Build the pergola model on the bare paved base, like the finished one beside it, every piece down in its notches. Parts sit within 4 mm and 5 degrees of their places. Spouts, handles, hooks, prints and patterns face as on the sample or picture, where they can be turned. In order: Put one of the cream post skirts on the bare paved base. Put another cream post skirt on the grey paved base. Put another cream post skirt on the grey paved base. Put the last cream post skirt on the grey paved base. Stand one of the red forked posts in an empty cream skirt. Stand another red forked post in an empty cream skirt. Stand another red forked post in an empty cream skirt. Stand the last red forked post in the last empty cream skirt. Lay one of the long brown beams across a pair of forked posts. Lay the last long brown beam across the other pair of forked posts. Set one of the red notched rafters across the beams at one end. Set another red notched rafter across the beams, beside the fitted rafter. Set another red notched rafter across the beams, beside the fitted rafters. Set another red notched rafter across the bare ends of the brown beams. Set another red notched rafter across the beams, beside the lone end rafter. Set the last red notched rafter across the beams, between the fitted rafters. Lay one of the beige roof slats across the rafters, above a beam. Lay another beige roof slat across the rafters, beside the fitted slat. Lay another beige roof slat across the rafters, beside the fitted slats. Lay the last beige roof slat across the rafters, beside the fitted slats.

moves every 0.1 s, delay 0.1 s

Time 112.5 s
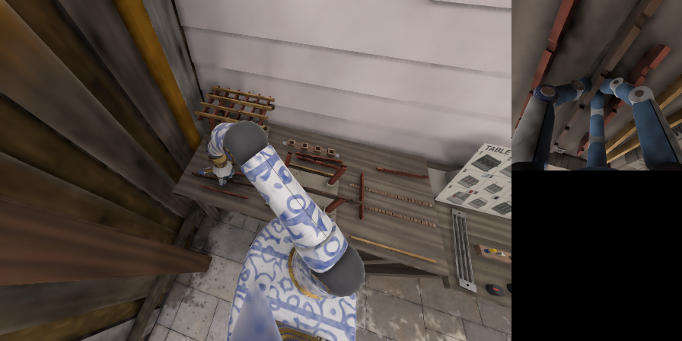C561 R460700346501600500519500598009t500484647i510506647m493505647e492576305

Rt500509496i490494495m507495495
Ri493495496m507494495
R501496500i494495497
R503488500
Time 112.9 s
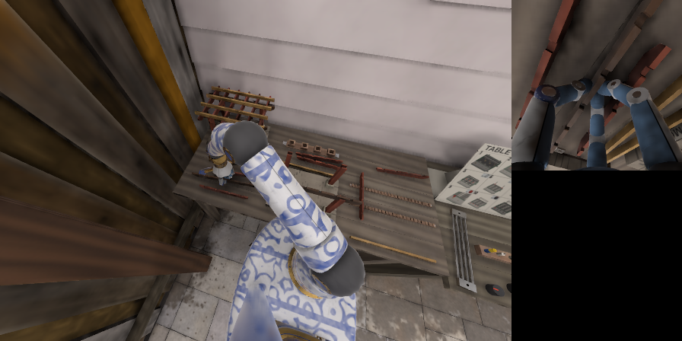C561 R460700346501600500519500598005t500485647i507505646m494505646e492576305

R509479500t500507497m506494496
R519472499
R529467499
R536463498499501500500
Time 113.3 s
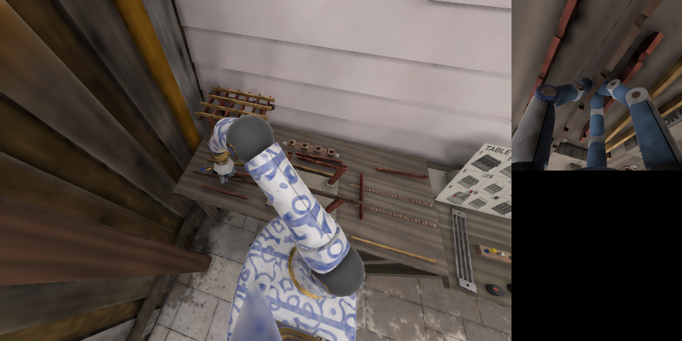C561 R463694346501600500519500598004t500485647i507504646m494504646e496569304

R539462498498502500500
R540462498
R541463498498501500500
R542463498498501500500
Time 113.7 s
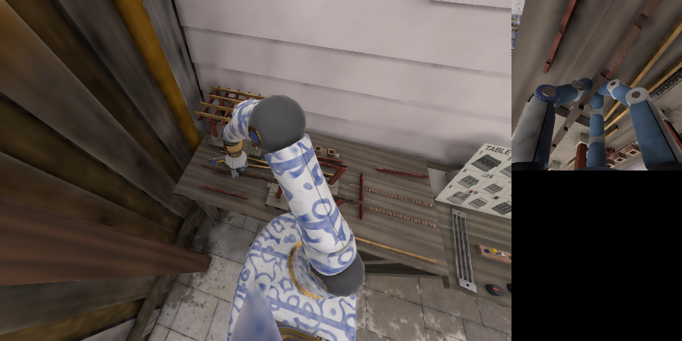C561 R477679346500600499520501598004t500485647i506504646m493504646e508555299

R544465498498502500500
R544466498498502500500i495494496m505494496
R546468498
R547469498498501500500
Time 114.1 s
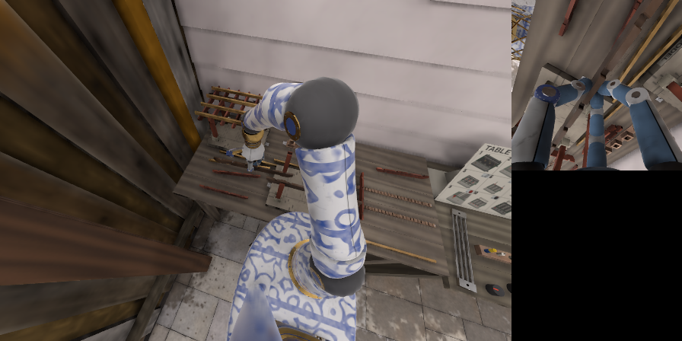C561 R495664345499600497522503597004t500485647i506504646m493504646e522544293

R548471498498502500500
R548474498
R549476498498501500500
R551478498498501500500
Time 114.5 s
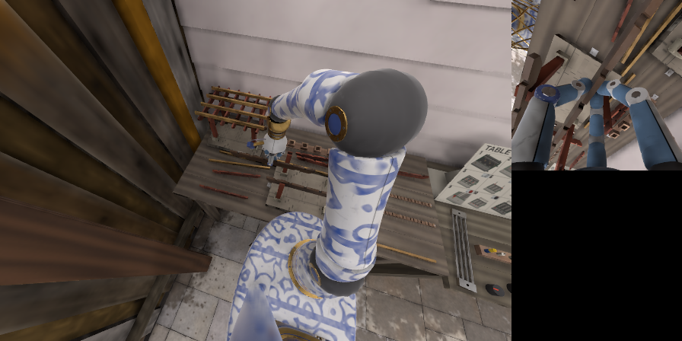C561 R517650344498600495524505597004t500485647i506504646m493504646e533537285

R552480499498502500500
R553483501
R552487503499501499500
R551493505499501499500t500508496i496494497m504494497
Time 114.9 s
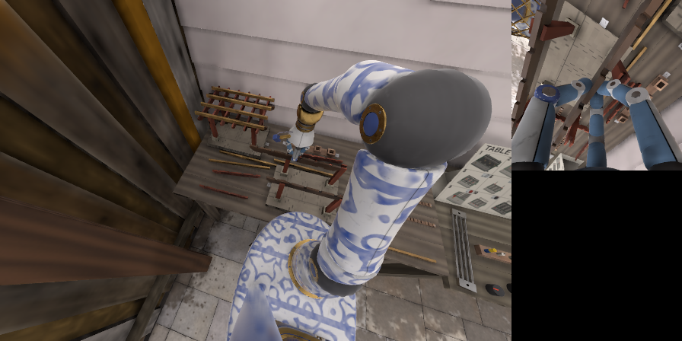C561 R538642344496600493526508596004t500485647i506504646m493504646e540534281

R547499505499501500500
R539505506499501500500
R527510504
R515512503
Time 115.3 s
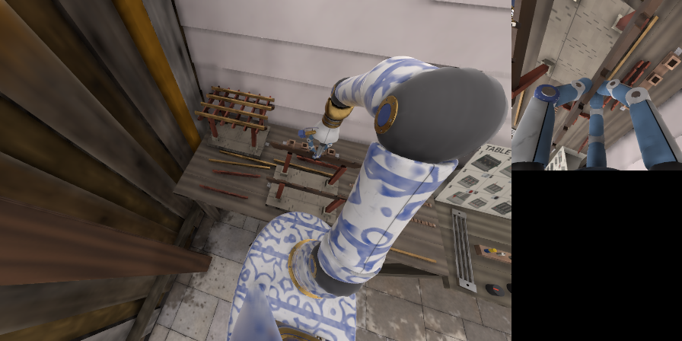C561 R556640346496600492527509596005t500485647i507504646m493504646e545536284

R506510501
R502505500
hold
hold
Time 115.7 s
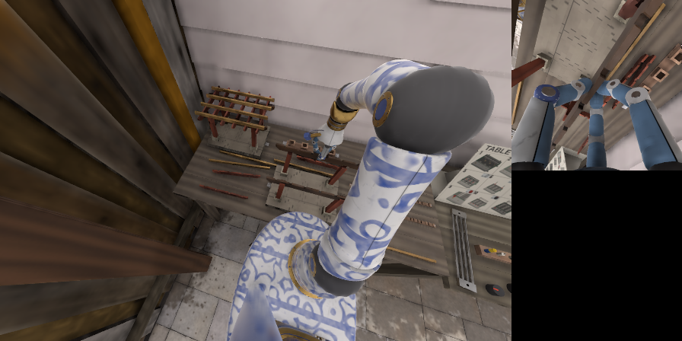C561 R562645347496600492528509596005t500485647i507504646m493504646e547537287

hold
R499503500501499499500
R498506500502499499500
R498508500502499499500
R499509500502499500500t499509496i497494497
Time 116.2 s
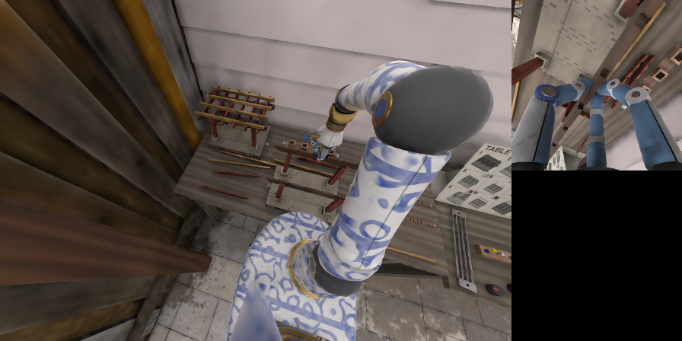C561 R561646347497600493527508596005t500485647i507504646m493504646e546537287

R500511500
R500512500
R500510500
R500508499
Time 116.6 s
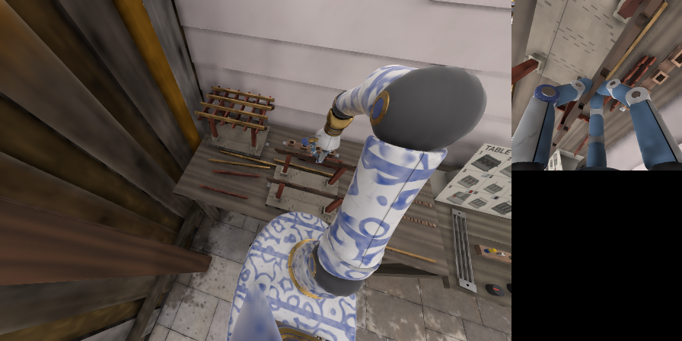C561 R561651347497600494526506596005t500485647i507504646m493504646e547538288

hold
hold
hold
Rt499507497i498495498m503496497
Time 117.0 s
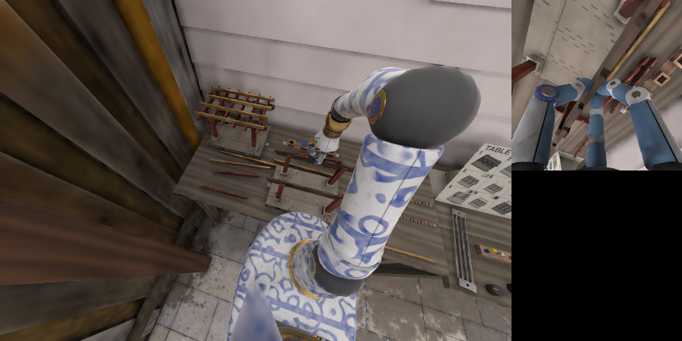C561 R561653347497600495526506596005t500484647i507504646m493504646e547538289

Rt500502499i499498499m501499499
Rt500499500i501500500m499500500
Rt500499500i501501500m499501500
Rt500498500i502501500m498501500
Rt500498500i503501500m497501500
Rt500495499i507504500m493503500
Rt500496499i507504500m492504500
Rt500499500i506504501
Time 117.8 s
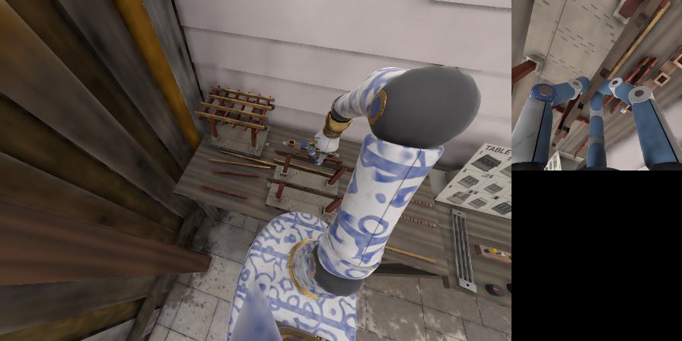C561 R561653347497600495526506596013t500480647i510506646m490505646e547538289

Rt500502500
R500499500t500503500
R501491501m500501500
R503483502i501500500
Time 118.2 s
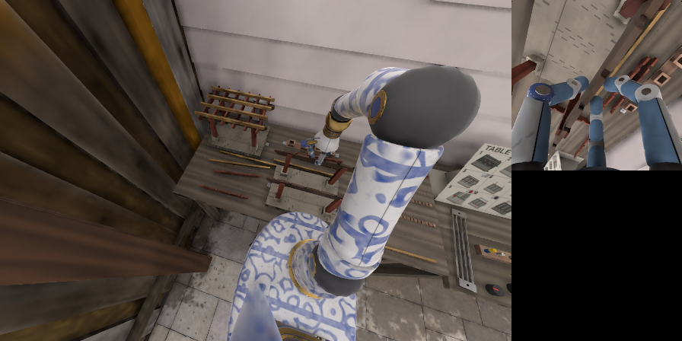C561 R561653347497600495526506596022t500480647i516509646m484509646e547538289

R511483509
R520488518501500499500
R529494529e506512521
R533497536501501499500
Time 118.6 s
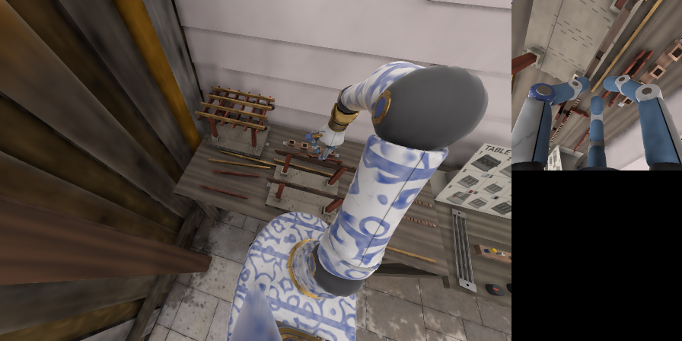C561 R564647349497600495526506596022t500481646i516509646m484509646e548538289

R532500537
R528506533
R522520526502501499500
R517536520
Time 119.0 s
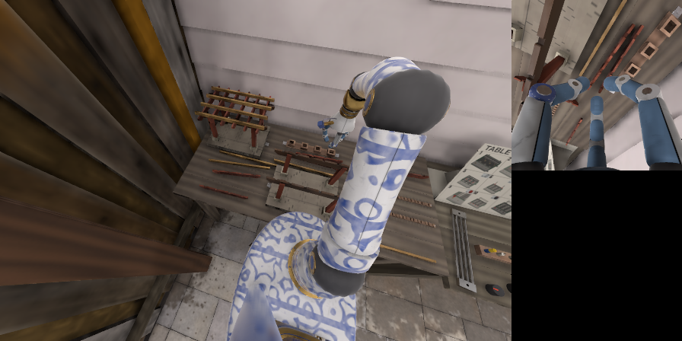C561 R578647365498600495527505596022t500481646i516509646m484510646e552547301

R511547514502501499500
R507553509502501499500
R504555505502501499500
R502555502502502499500
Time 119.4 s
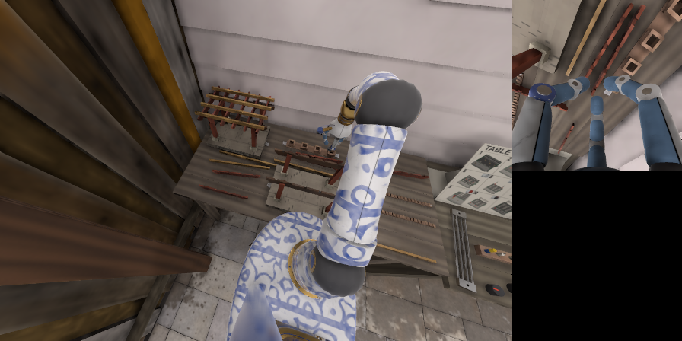C561 R583665372499600497528503596022t500481646i516509646m484510646e556557311

R501551501
R500544501
R500534500
R500523500
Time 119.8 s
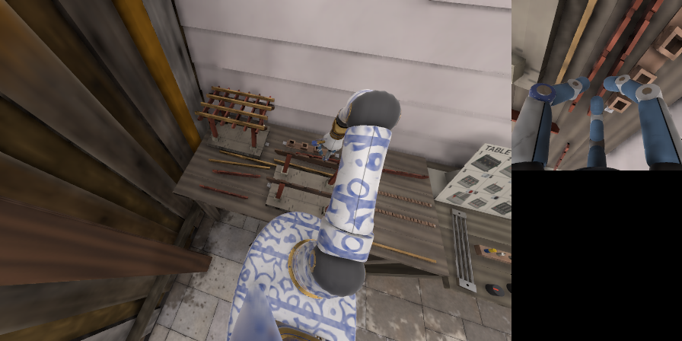C561 R584684373500600498530502595022t500481646i517509646m484510646e559569319

R500512499
hold
hold
hold
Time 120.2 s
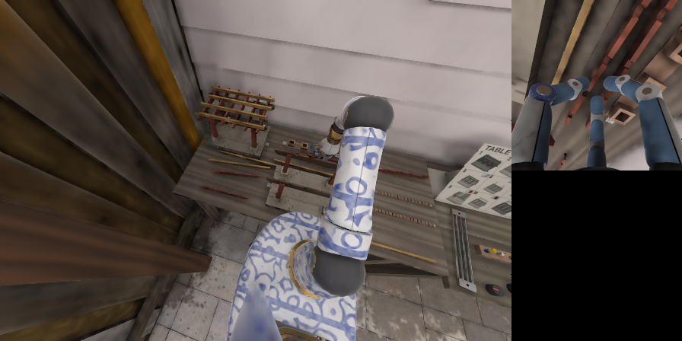C561 R584692373500600499530501595022t500481646i517509646m484510646e560572321

R500507501501500500500
R500515501501501500500
R500519501
R500516500
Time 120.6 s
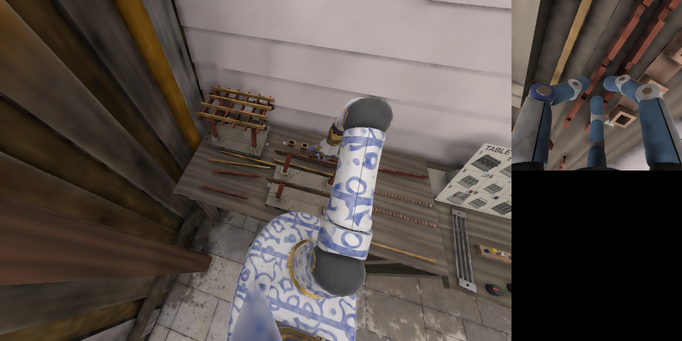C561 R584695373500600500531500595022t500481646i517509646m484510646e561574322

R500509500
hold
hold
hold
